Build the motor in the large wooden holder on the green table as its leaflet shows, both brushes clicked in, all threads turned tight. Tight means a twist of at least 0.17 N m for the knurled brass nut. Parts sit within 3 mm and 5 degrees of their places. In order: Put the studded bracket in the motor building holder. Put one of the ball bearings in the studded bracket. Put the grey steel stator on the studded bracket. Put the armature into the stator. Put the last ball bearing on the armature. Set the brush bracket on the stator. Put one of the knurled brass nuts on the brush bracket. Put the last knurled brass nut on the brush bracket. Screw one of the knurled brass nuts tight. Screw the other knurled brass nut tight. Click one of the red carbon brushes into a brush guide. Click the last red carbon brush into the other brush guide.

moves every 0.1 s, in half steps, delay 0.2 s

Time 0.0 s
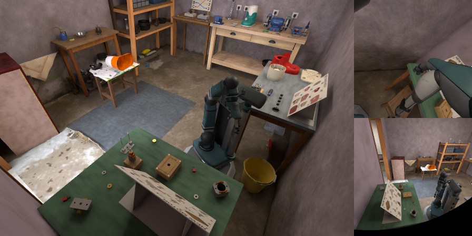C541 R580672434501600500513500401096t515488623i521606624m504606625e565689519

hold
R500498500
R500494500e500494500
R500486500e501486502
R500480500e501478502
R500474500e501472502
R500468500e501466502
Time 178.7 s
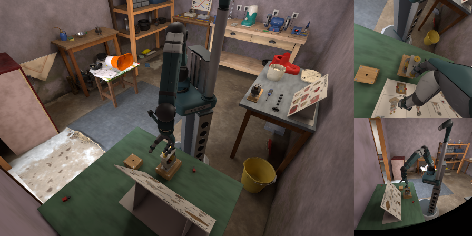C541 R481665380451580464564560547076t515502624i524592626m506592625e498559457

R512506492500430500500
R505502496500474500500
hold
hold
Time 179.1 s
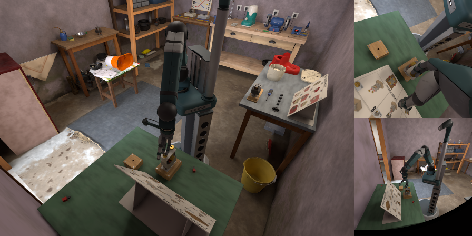C541 R485666377482580443524560576076t515502624i524592626m506592625e499559458

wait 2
R500510500
R498518501500506500500
R491516505500546500500
R483512507500590500500
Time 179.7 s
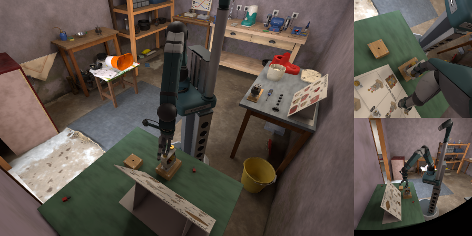C541 R485667377481580443525560576074t515502624i524590626m506592625e499559457

R482512509500612500500
R483510513498618501500i501505499
R486510518498620501500i501506499
R489510520498622501500i501507499m501503500
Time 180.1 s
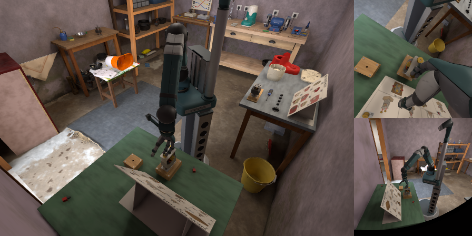C541 R481668380452580465564560548072t515502624i523588626m506590625e498560455

R493510521498622501500i501508500
R498510523500622500500i501508500m501503501
R504510522500620500500i501509499m500503501
R510512520500620500500
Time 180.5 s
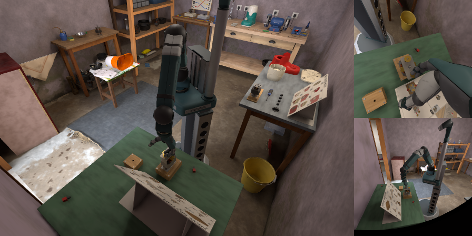C541 R480668387443580520575560473073t515502624i524588626m507592625e497561455

R513512517500620500500i501510499
R516510514502620499500i501511499
R519510509502620499500i501512499
R521510507502620499500m500503501
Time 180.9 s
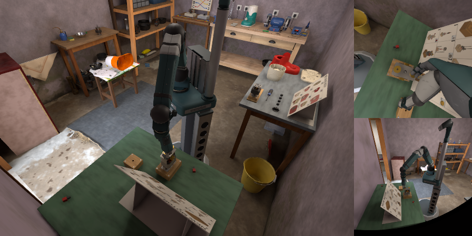C541 R484668391472580553537559428073t515502624i524588626m507591625e496560455

R521510501502618499500i501513498m500504501
R522512496504618499500i501513498
R518512491504618499500i502514498
R517512487504616499500
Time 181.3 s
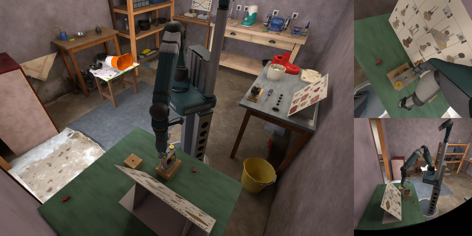C541 R491668391528581552463559428073t515502624i523589626m506592625e496559458

R514512484504614499500i502515497
R512512482504614499500
R507512479502616499500i502515497
R503512481502614499500
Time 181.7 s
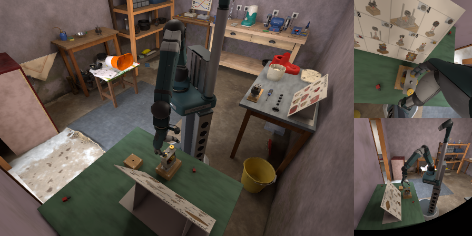C541 R494668387556580520425560471074t515502624i523590626m506592625e496558459

R499514480502614499500
R495514481502614499500i502515497m500502501
R489514482502616499500
R486514485502616499500
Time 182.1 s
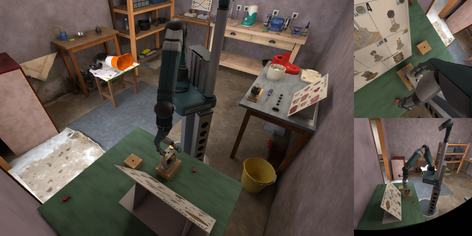C541 R494667381554580473428560535075t515502624i524591625m507593625e498557460

R482514488500614500500
R481512493500608500500m500502501
R488498495500570500500i502516497
R497486497500522500500
